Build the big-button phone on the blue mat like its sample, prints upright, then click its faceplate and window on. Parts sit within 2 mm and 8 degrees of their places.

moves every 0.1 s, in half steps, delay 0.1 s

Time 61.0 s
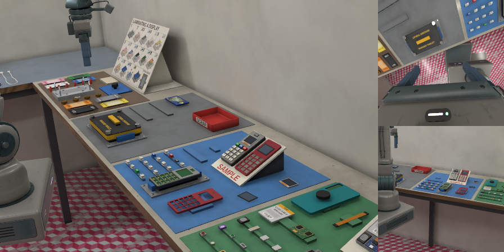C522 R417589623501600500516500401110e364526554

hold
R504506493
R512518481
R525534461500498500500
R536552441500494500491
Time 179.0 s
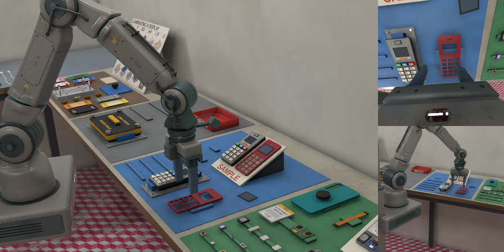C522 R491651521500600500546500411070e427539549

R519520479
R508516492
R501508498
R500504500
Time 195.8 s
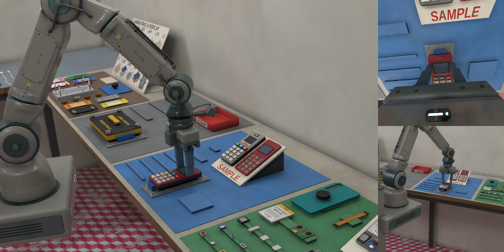C522 R488653550500600500546500411048e422537559

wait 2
R500492500
R500486500
R500486498
R500492498500500500468
R498498500
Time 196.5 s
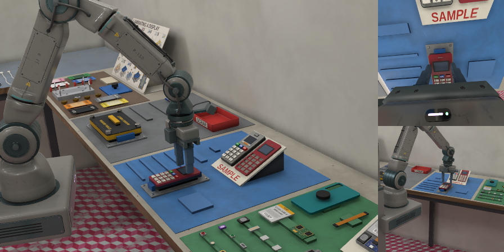C522 R488650550500600499546499411048e421536559

R498502500
R498504500
R500506500
hold
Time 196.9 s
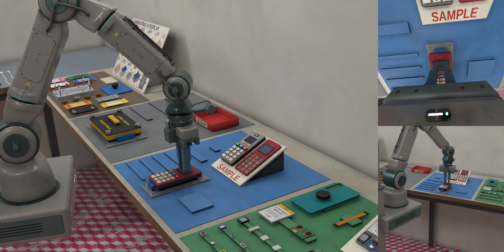C522 R487650550500600499546500411016e421536559

hold
R500500498
hold
R500500500
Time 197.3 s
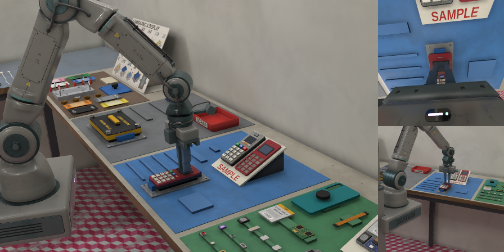C522 R487651550500600499546500411016e421536559

hold
R500504500
R500510500
R500514500
R500516500
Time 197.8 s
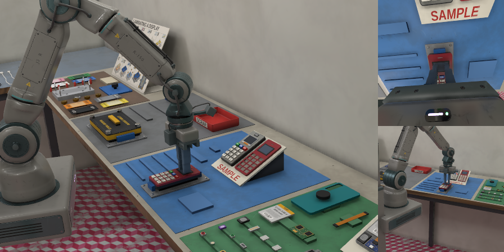C522 R487652550500600499546499411016e422536559

R500522500
R500528500
R500530500
R500530500
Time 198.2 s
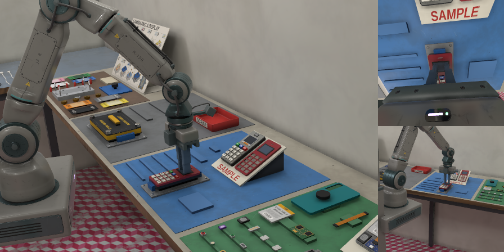C522 R487652550501600500546499411016e422537559

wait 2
R500510500
R500490500
R499464502
R494440510500500498521
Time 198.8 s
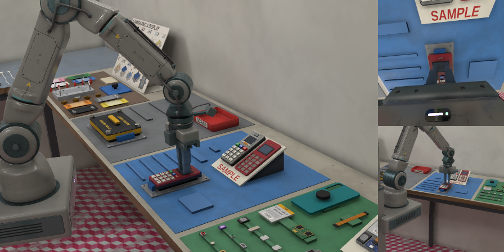C522 R488652550500600500546500411016e421537559

R485426529
R477420547500500500540
R470432559
R468450562500500502522
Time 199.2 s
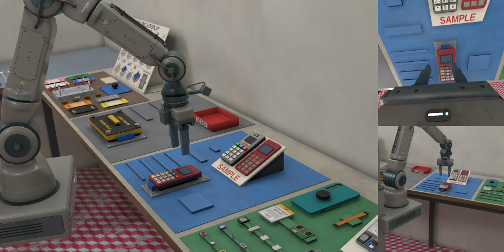C522 R484635557501600499545499411058e407531559

R473464555
R478472543
R483482529
R490490519
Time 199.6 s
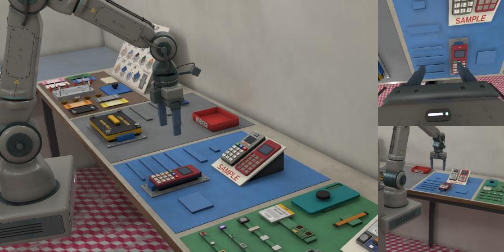C522 R478627568500600499546499411080e400529559

R496496509
hold
hold
hold
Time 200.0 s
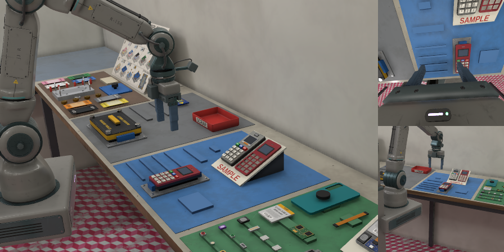C522 R477626570500600499546499411080e400529559

hold
hold
hold
hold
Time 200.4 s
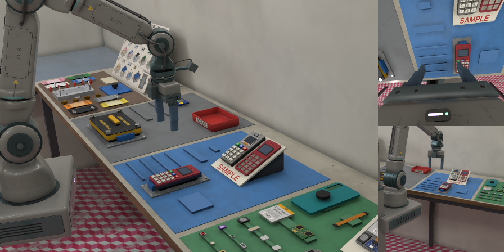C522 R477626570500600500545500411080e400529559

hold
hold
hold
hold
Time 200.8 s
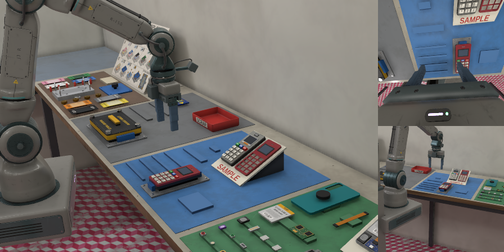C522 R477626570500600500545500411080e400529559

done
